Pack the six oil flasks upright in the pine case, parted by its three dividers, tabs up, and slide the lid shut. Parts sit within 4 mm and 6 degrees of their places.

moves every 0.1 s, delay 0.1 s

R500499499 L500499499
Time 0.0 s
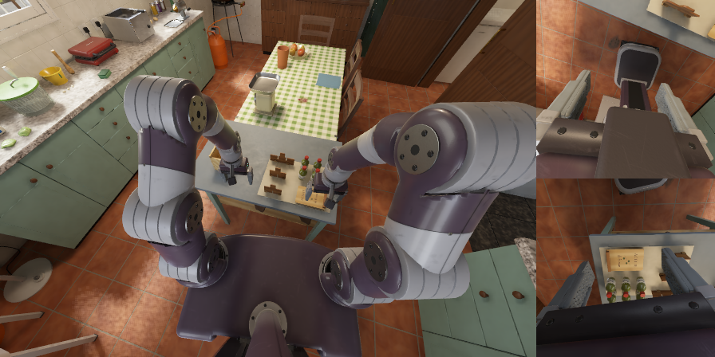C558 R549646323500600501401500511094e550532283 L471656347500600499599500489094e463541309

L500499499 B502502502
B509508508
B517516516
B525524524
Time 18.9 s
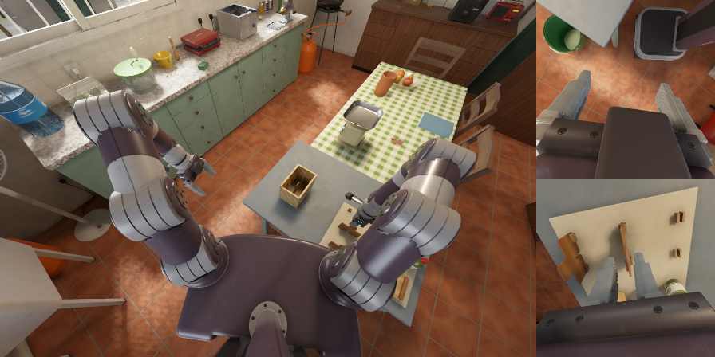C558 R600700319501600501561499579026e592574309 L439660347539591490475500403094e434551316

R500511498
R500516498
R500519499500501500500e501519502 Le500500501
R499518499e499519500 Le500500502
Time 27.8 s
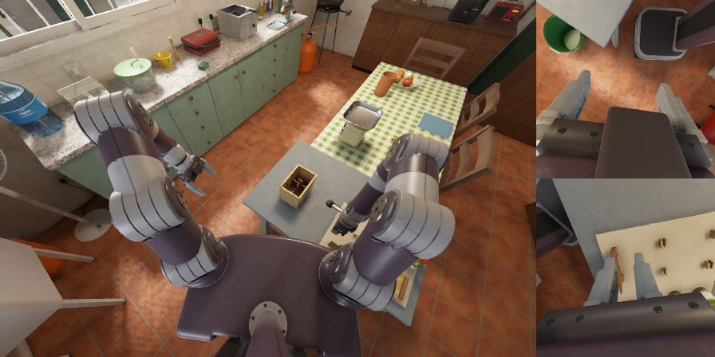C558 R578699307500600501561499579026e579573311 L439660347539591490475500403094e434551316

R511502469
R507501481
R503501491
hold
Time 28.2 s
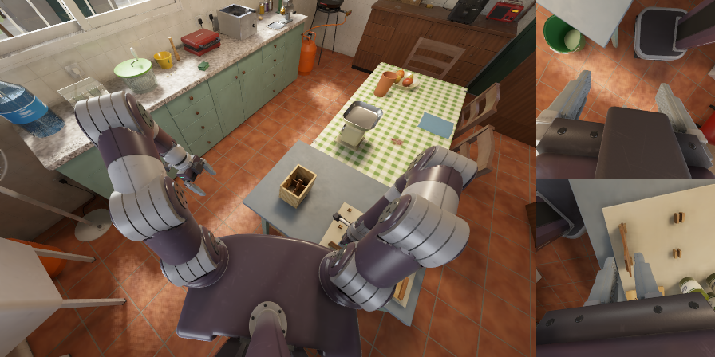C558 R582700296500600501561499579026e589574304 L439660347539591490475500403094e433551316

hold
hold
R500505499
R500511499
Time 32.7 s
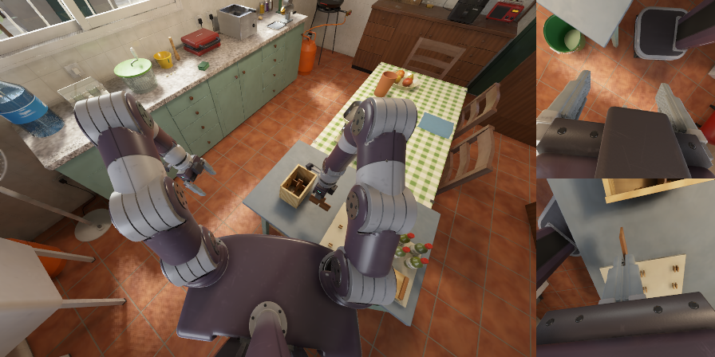C558 R556679344501600500561500579003e554556320 L439660347539591490475500403094e434551316

R469495542
R469497540
R470498536
R475499530
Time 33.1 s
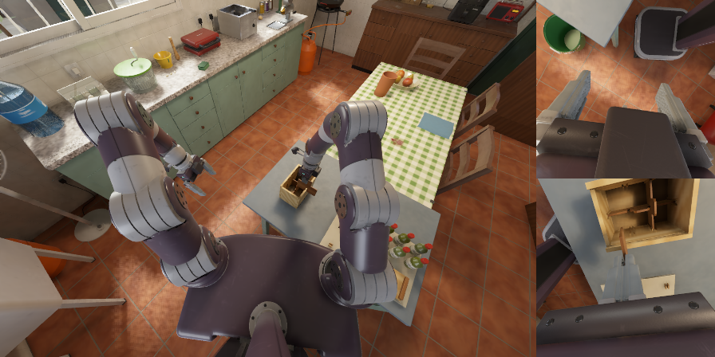C558 R543676362501600499561500579003e545561324 L439661347539591490475500403094e434551315

R483500521
R490500512
hold
hold
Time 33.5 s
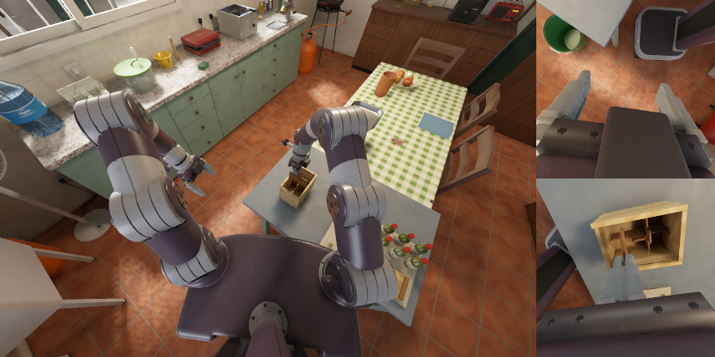C558 R534676373500600500561500579003e541567327 L439661347539591490475500403094e434551315

R501499499
hold
R501502499
R502509499
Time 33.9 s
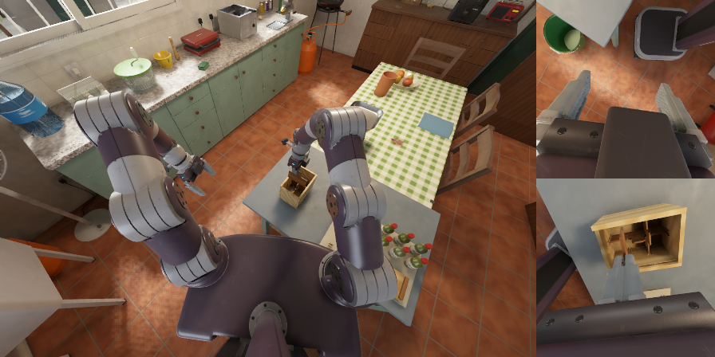C558 R534676373500600500561500579003e540567327 L439661347539591490475500403094e434551315

R503516498
R503524498
R502530499501500500500
R501531499
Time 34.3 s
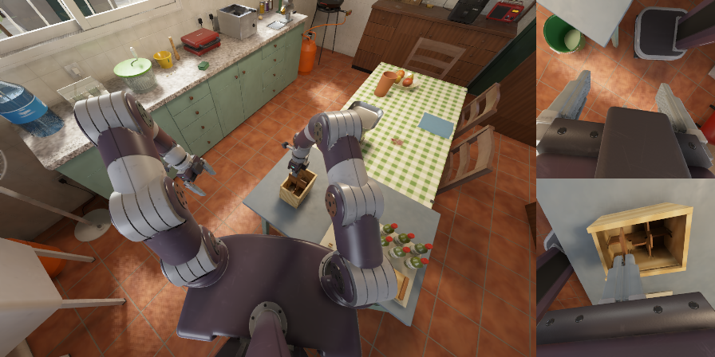C558 R534683373500600500561500579003e541572330 L439661347539591490475500403094e434551315

R500531499
R500532499
R501532499
R501531498
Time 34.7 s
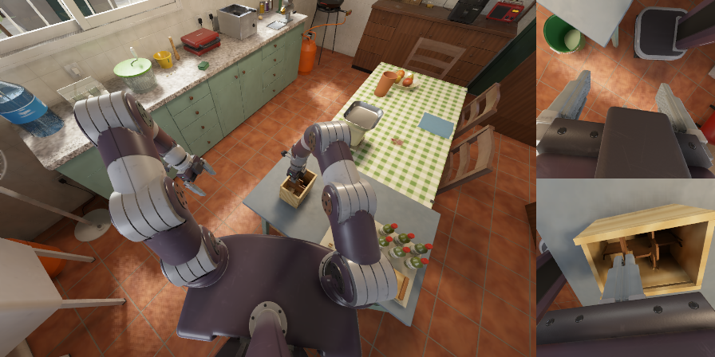C558 R534698373500600500561500579003e540583334 L439661347539591490475500403094e434551315

R501529498
R500522499
R500515499
R501510499
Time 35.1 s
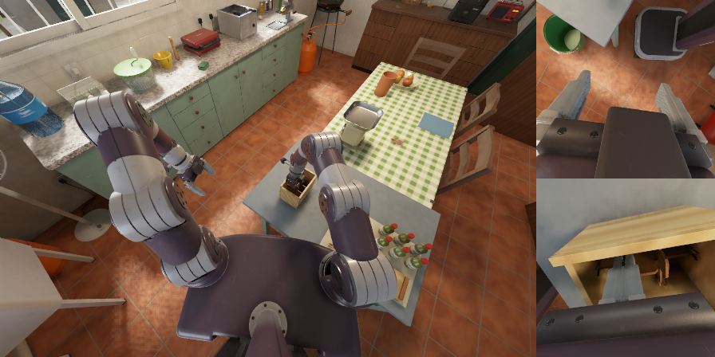C558 R534711373500600500561500579003e539594336 L439661347539591490475500403094e434551315

R501507499
hold
hold
hold
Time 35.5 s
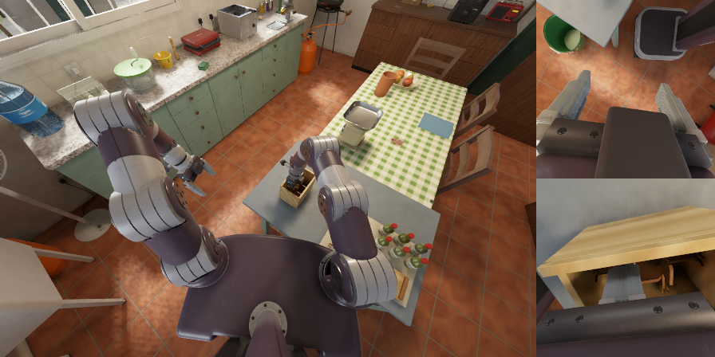C558 R534714373500600500561499579003e539597337 L439661347539591490475500403094e434551316

R501499499
hold
hold
hold
R500500499500500500511
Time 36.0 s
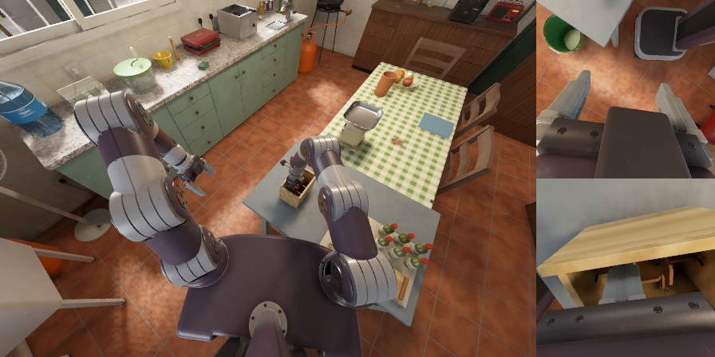C558 R535714373500600500561500579003e540597337 L439661347539591490475500403094e434551315

hold
R501498500
R501491500
R501483499
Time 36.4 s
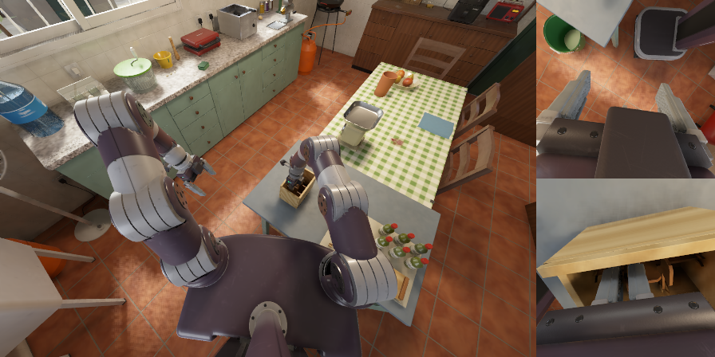C558 R535713373500600500561500579014e540597337 L439661347539591490475500403094e434551315

R501471498
R502462498
R507462496
R514469492499500500528
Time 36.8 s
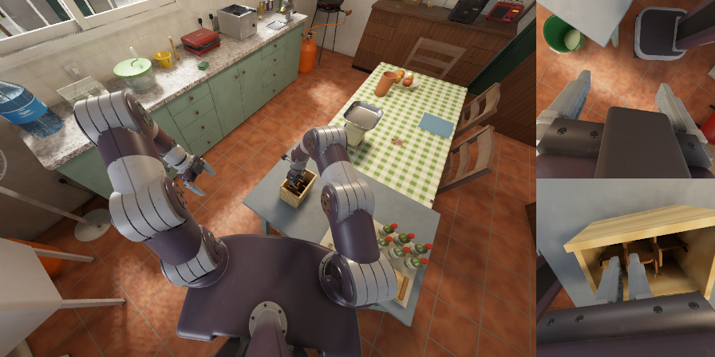C558 R535700373500600501561499579014e540587335 L439661347539591490475500403094e434551315

R526480486
R537490481
R544496477
R548499476
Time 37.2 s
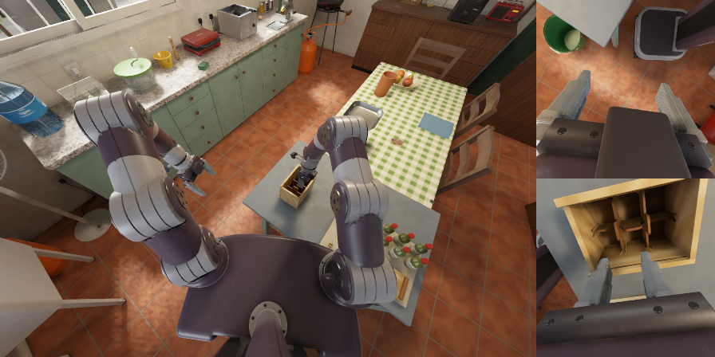C558 R547693366500600501561499579042e547576332 L440661347539591490475500403094e434551315

R549500475
R548499475
R548499475
R548500475
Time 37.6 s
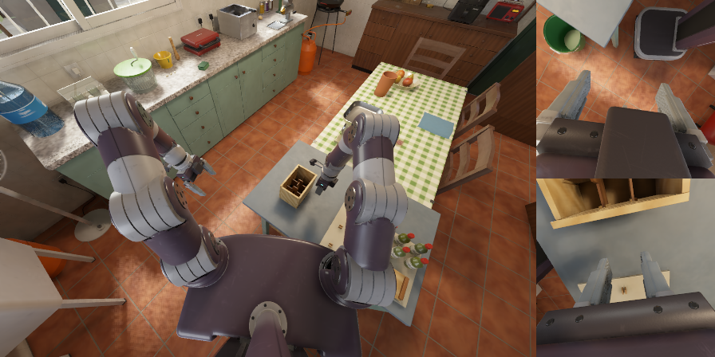C558 R568693356500600501561500579042e561572329 L439661347539591490475500403094e434551315

R548500475
R549499475
R549499474
R548500475
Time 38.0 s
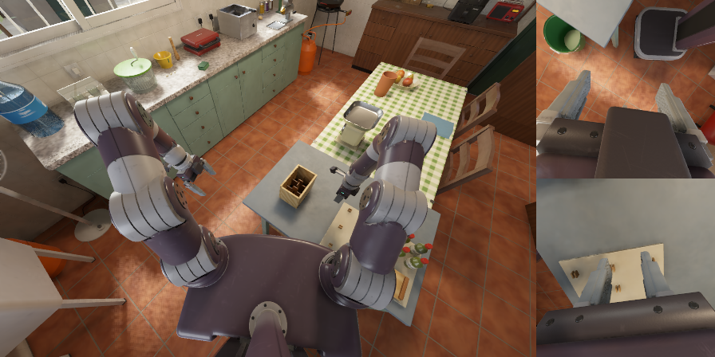C558 R589693345500600500561500579042e577571323 L439660347539591490475500403094e434551315

R548500476
R548499476
R548499475
R549500475500499499500
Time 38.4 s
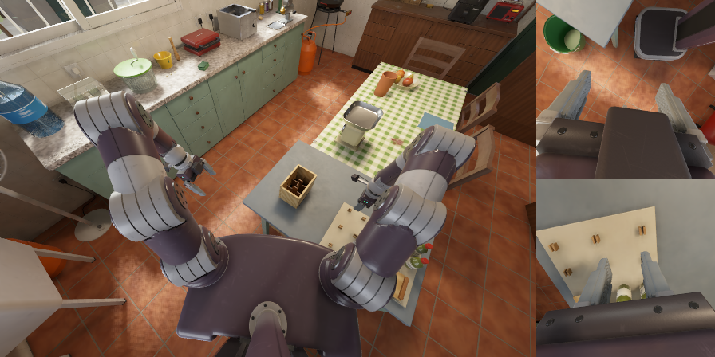C558 R610693335500600500561500579042e592571315 L439660347539591490475500403094e433551316

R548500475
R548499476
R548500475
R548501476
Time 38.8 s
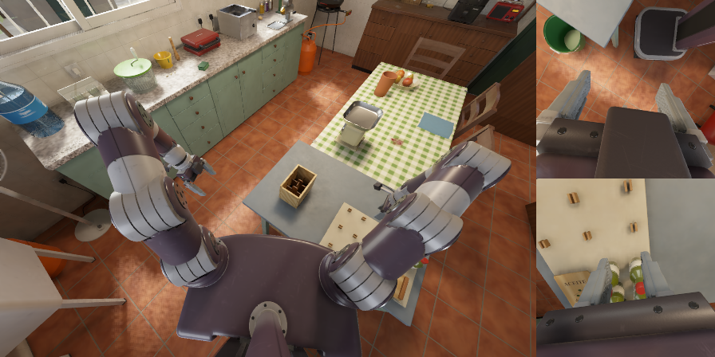C558 R631693324500600500561500579042e604573305 L439660347539591490475500403094e433551316

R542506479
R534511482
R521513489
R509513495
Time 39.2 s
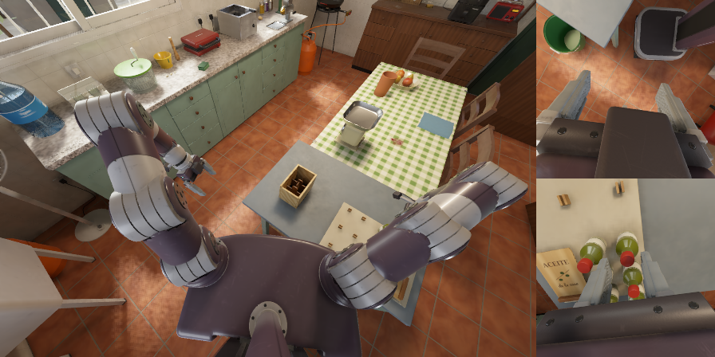C558 R647696316500600500561500579042e614580297 L439660347539591490475500403094e433551316

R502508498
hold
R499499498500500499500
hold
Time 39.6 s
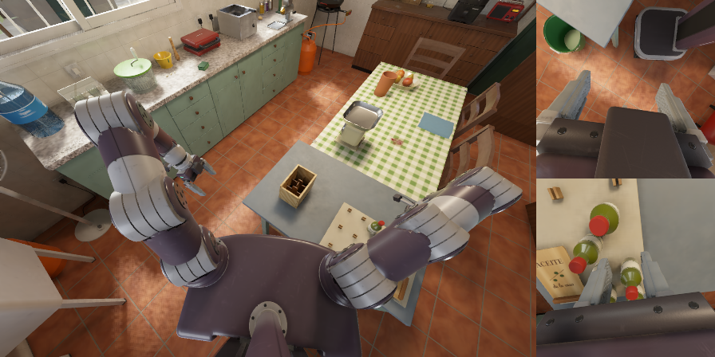C558 R649699315501600500561500580042e615584296 L439660347539591490475500403094e433551316

hold
R492499501
R483499503
R473498504
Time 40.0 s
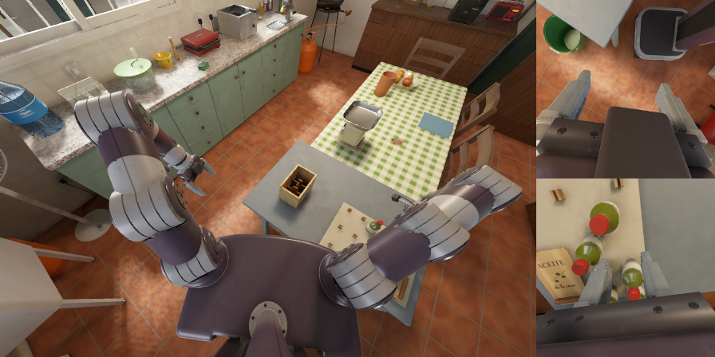C558 R646699316501600500561499579042e615583297 L439660347539591490475500403094e433551316

R467499505
R473499504
R483499503
R491499501499500501500
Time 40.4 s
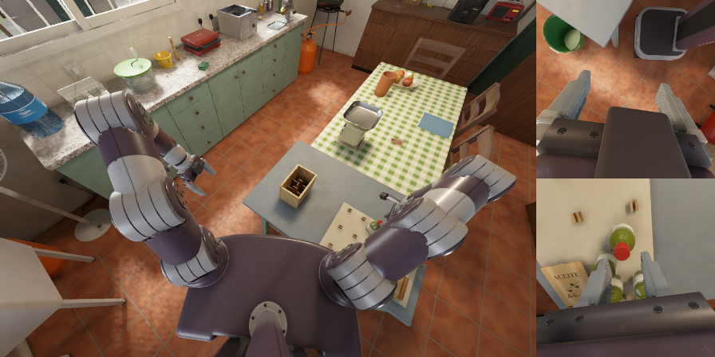C558 R635699318502600500561499580042e611579300 L439661347539591490475500403094e434551316

hold
hold
hold
R499506499501501500500
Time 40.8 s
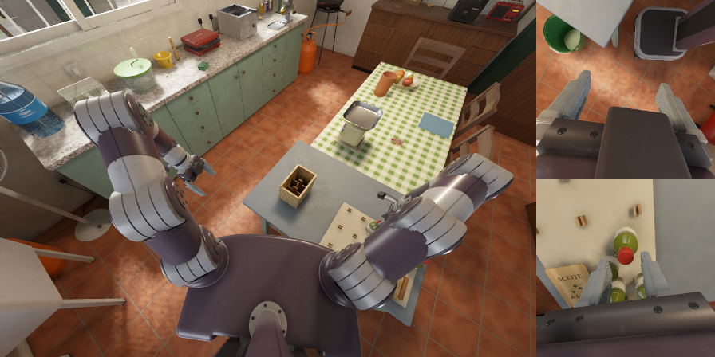C558 R634699318501600499561500580042e609579302 L439660347539591490475500403094e433551316

R499512499
R499512499
R500508499
R500503499
